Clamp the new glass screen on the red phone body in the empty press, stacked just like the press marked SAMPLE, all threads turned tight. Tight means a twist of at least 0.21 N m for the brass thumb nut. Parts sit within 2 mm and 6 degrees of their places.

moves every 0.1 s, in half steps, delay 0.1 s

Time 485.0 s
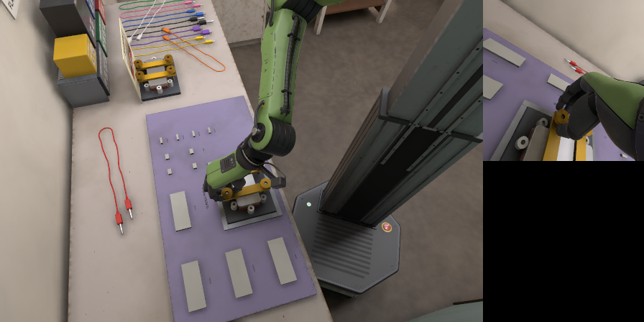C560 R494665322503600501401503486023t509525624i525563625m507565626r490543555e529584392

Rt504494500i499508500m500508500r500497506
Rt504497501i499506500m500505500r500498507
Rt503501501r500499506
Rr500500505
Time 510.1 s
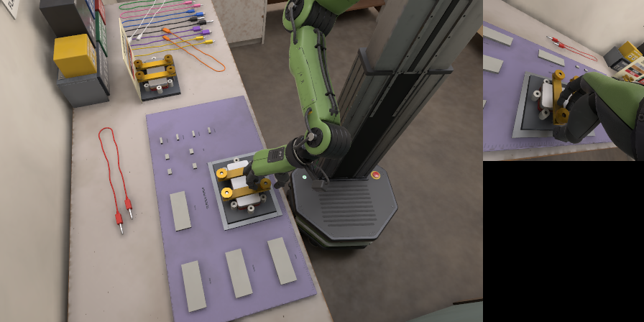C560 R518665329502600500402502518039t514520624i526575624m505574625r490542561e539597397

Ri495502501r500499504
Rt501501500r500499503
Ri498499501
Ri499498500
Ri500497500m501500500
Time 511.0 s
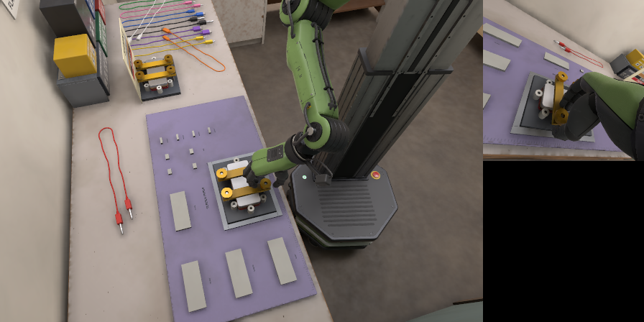C560 R518665329502600500400502503036t515521625i521574626m507572626r490540566e537595399

R503496501500450500500
R502498499500450500500
R502502499500450500500
R502504499498450501500
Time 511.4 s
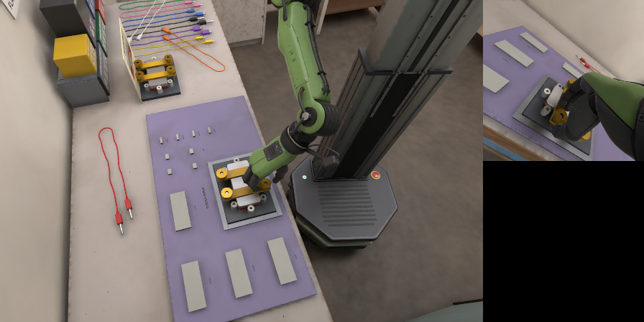C560 R518664329501600501406502467036t515521625i524572626m507572626r490540566e532589406

R501504502497452499500
R501504502498452501500
R501504502498466501500
R500502500500484500500
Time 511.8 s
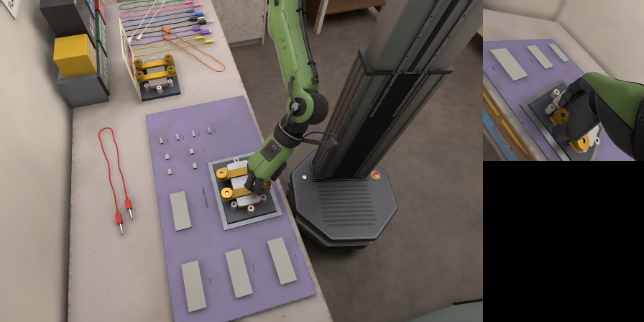C560 R518665330501600501422501437036t515521625i524572626m507572626r490540566e527582410

hold
hold
hold
Rt500505500i500495500m500495500
Ri500494500
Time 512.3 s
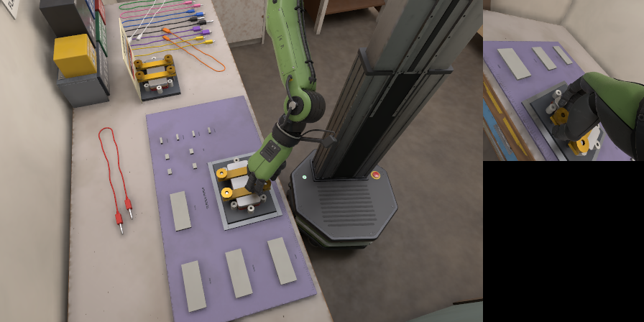C560 R518665330501600501425501434036t515521625i524572626m507572626r490540566e526580410

R502500499t500505500i500494500m500494500
Rt500505500i500494500m500494500
Rt500505500i500494500m500494500
Rt500505500i500499500m500499500
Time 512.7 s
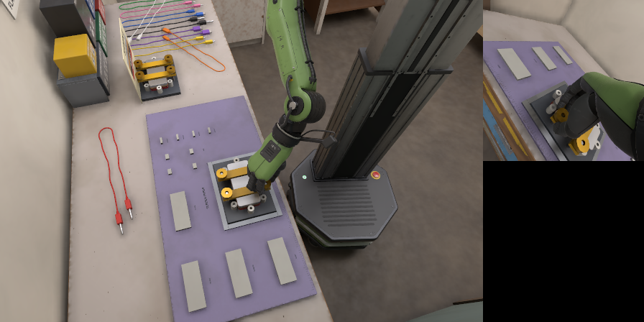C560 R518665329501600501424501434023t515527625i524565626m507565626r490540566e526580410

Rt501516495i499492497m499493496r500500499
Rt503531487i498484494m499485493r500500497
Rt506542478i497477490m499479489
R500500500t506540479r500500497
Rt506541479i495477491m498479490r500500497
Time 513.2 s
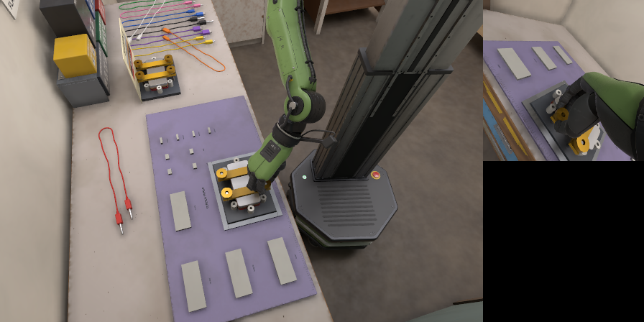C560 R518665330501600501424501435018t515531624i525564625m507563625r490540564e526580410

hold
Rr500500497
R500500500500504500500
R500500500502526499500t508541478r500501497
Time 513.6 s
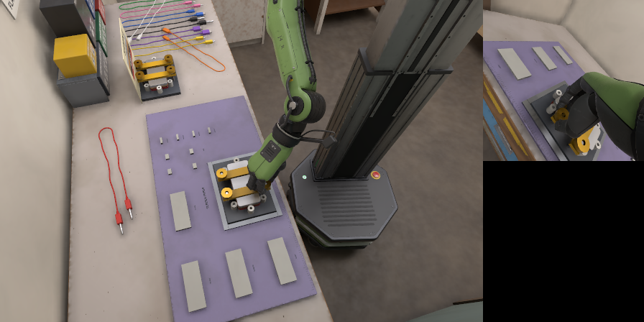C560 R518665329501600501425501434017t514531624i524563625m504562625r490540560e526580410

R500500500502552499500
R499498498501566497500
R499500498502568499500r500501498
R500500500502568499500
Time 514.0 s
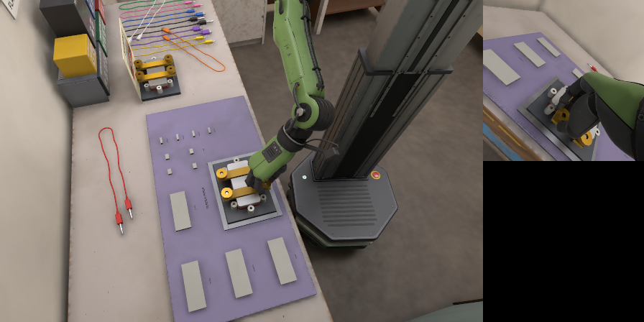C560 R518665329502600501409502459016t509531624i524561625m504563625r490541558e530587407

R500498500500568500500t518542478r500501499
R501500502501568502500
R502500499501564502500t523541479r500501500
R503500501501542502500
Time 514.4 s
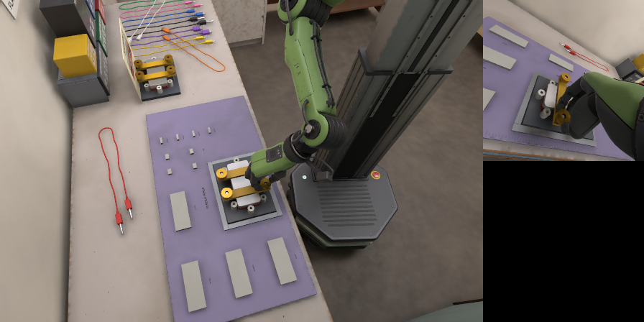C560 R518665329502600499400502506013t502532622i525559625m504562625r490542556e537595399

Rt526541478m501480490
hold
R503498501502502499500t527541478i495481491
hold
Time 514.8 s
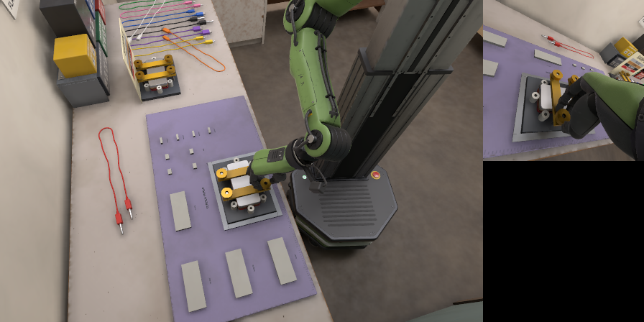C560 R518665329501600499403501523012t502533622i525559625m505562625r490543556e539598396

Rt526541477i495478490
R502500496m501482491
Rt516527490i499484495m501489495
Rt499505499i504495499m499502501
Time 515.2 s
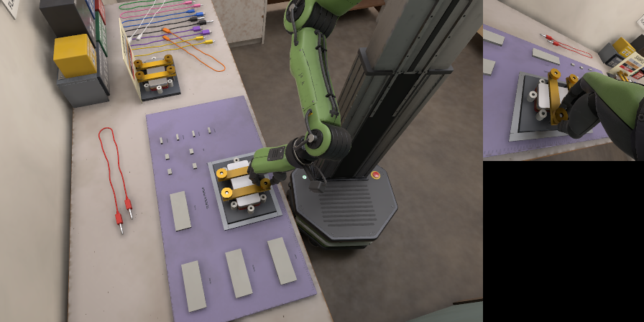C560 R518665331501600501403501524013t511531624i517563625m506557623r490543556e540598396

Rt494499499i503500500m498505501
R499502484t495498499i501502499m499506501
Rt498497499i501503499m499506500
R503500493t502493500i501505500m499507501r500499501
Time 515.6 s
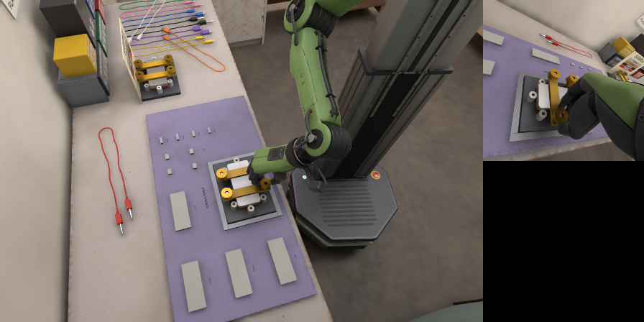C560 R518665330501600500403501525019t506529623i521565626m505562624r490543556e540598395

R502500496t506490501i502510500m500512501r500499505
Rt507493501i501507500m501512500r500497506
Rt506498501i501502500m502506500r500498507
Rm502499500r500499505
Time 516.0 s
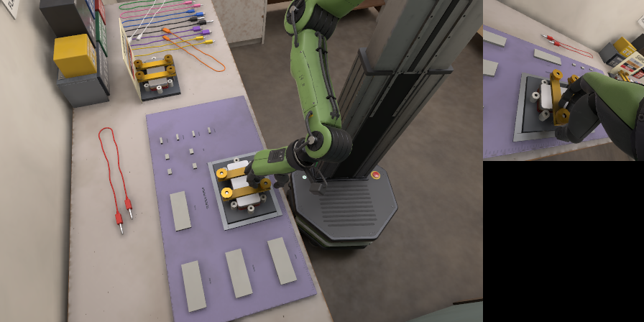C560 R518665329501600500403501524039t511520624i523574625m505574625r490541560e540598395

R501500502
Rt501501500r500500502
Ri500499500
hold
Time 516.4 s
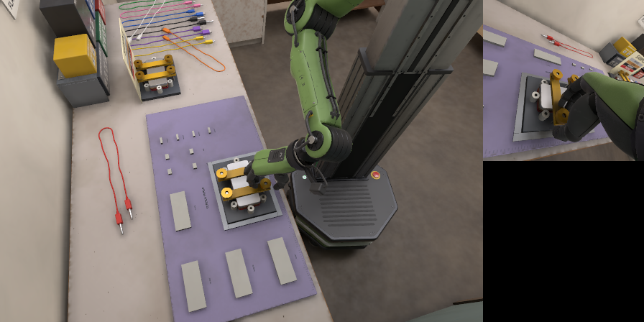C560 R518665329501600500403501524037t514521624i524572625m507573625r490540566e540598395

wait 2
R499498503500478500500
R501496504499458498500
R501494504499448498500
R501496502500446500500
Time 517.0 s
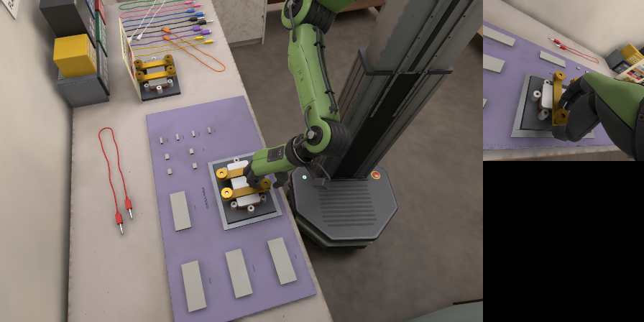C560 R518665329502600500401502510036t515521624i524572625m507573625r490540566e538596399

R502496499500446500500
R502500499500446500500
R503502501500448500500
R503504501498448501500
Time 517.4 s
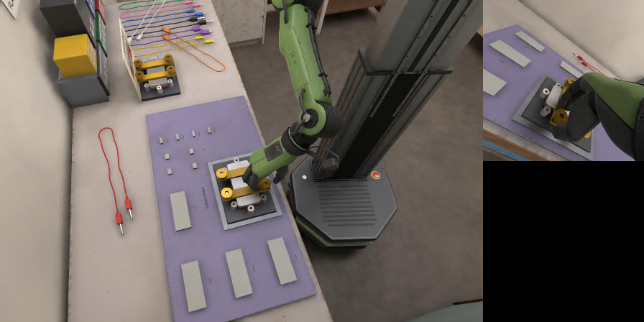C560 R518664329502600501404502472036t515521624i524572625m507573625r490540566e532589406

R501504502498446501500
R501506502498450501500
R500504500498468501500
hold
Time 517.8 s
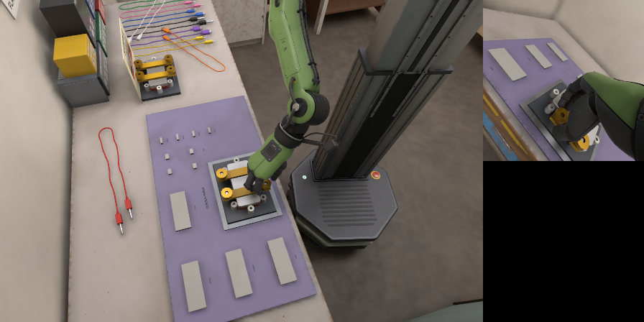C560 R518665330501600501421501438036t515521624i524572625m507573625r490540566e526581410

hold
hold
hold
hold
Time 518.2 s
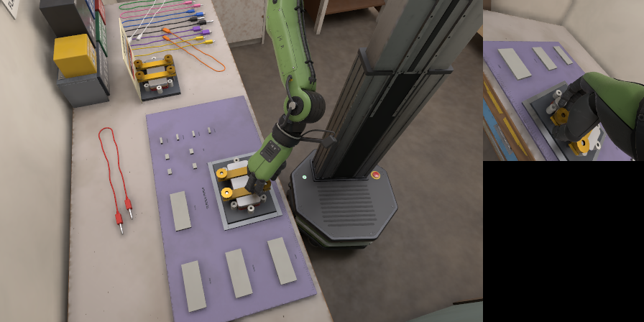C560 R518665329501600501425501434036t515521624i524572625m507573625r490540566e526580410

hold
hold
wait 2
Rt500504500i500496500m500496500
Rm500495500
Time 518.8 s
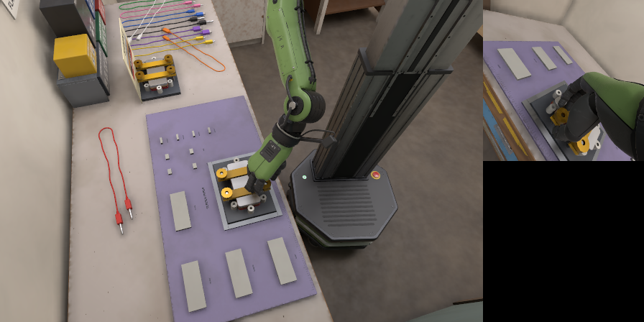C560 R518665329501600501425501434036t515521624i524572625m507573625r490540566e526580410

Rt500504500i500495500
Rt500504500i500495500m500495500
Rt500504500i500495500m500495500
Rt500504500i500495500m500495500
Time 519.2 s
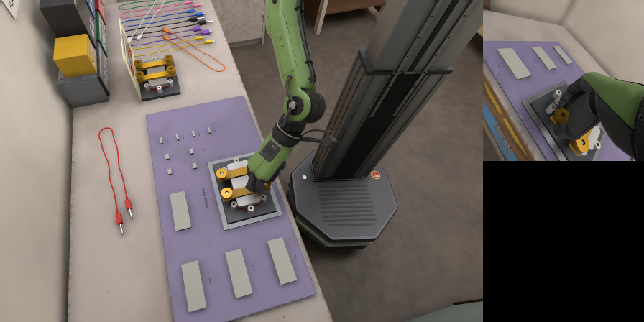C560 R518665329501600501425501434026t515526624i524566625m507567625r490540566e526580410

Rt500504500i500501500m499500500
Rt501507499i499496499m500496499
Rt502524492i498488496m499489495r500500498
Rt505537482i497480492m499481491r500500497
Rt505540479i497478491m499479489
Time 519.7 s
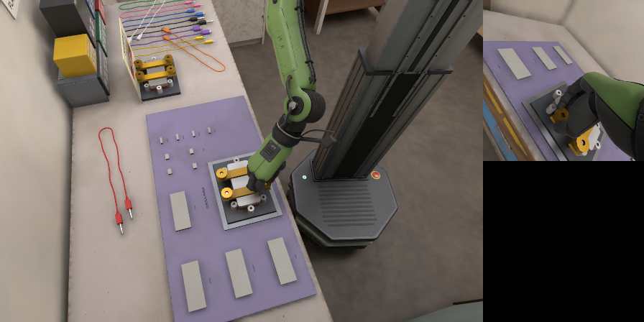C560 R518665329501600501425501434020t515529624i524564625m506565625r490540566e526580410

Rt505540479i497478491m499478489r500500497
Rm499478490r500500497
hold
Rm502482491r500501497
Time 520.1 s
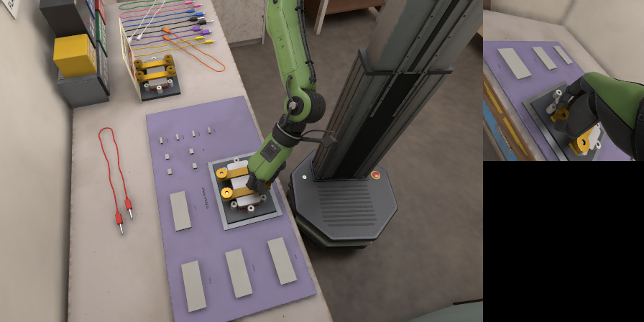C560 R518665330501600501424501434015t516531624i525562625m503561624r490540561e526580410

R502498499500504500500
R503498498502526499500
R502500496501550497500t502540479i494478491r500501498
R502498496501564497500
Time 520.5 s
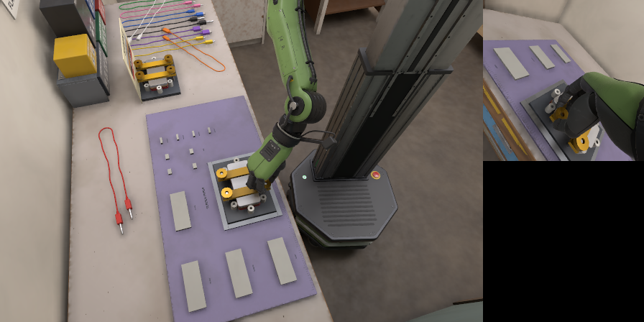C560 R518665330501600501420501440016t516531624i526562625m506562624r490541559e527582410

R501498497502566499500
R499500498502568499500t510539480m499479490r500501498
R498500501500568500500
R499498503501568502500t517539480i496483492m500478489
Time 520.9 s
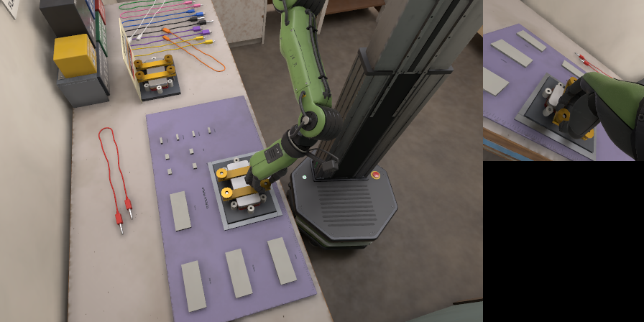C560 R518665328503600500402503482014t505532623i524559624m505564625r490542557e534591404

R499500506502564503500t520539480m503478489
R502500506502542503500
Rt525539480i496487494m502477489
Rt527539480
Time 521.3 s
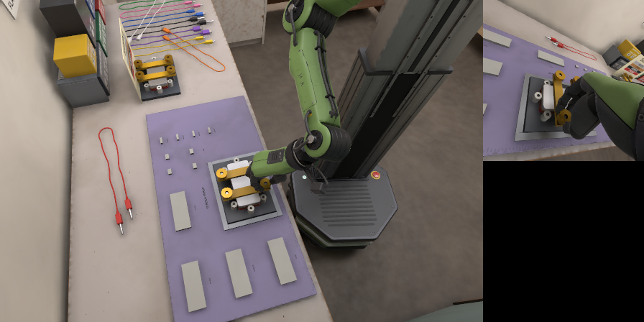C560 R518665328501600499402502522011t500533621i525555623m504564625r490543555e539597395

hold
R504498499500502500500t526540478i495482491m496478489
hold
Rt525541478
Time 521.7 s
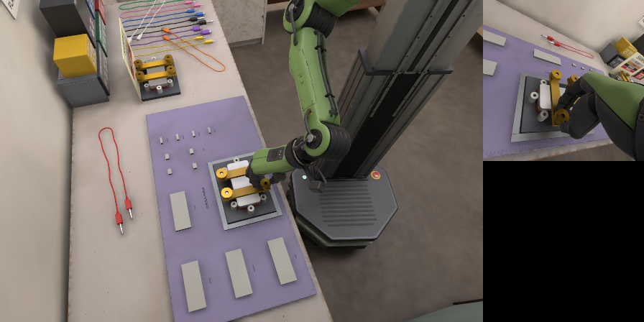C560 R518665329501600500403501523013t504532623i525559625m511562625r490543555e540598396

Rt518533486i496485493m494482491
Rt508511497i498495498m497494498
Rt499499500i500501500m501500500
Rt500498500i499502500m502502500
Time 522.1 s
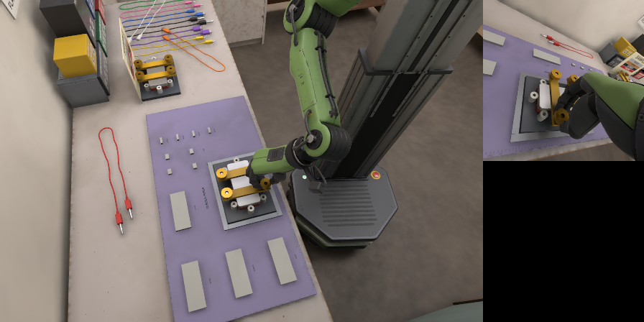C560 R518665329501600500403501524014t505532623i526559624m509563625r490543555e540598395

Rt501497500i500503500m502503499
Rt501496500i500504500m501503499
Rt506489501i500511501m500509500r500498505
Rt508492501i499509500m497510500r500499505
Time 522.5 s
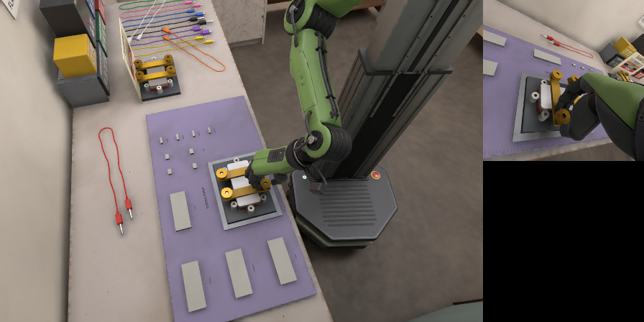C560 R518665329501600500403501524022t504528623i526563625m512567625r490543555e540598395

Rt508495501i498506500m496506500r500499505
Rt505500501i498502500m496499500r500499506
R501500502t503501501m497497501
Rr500499504
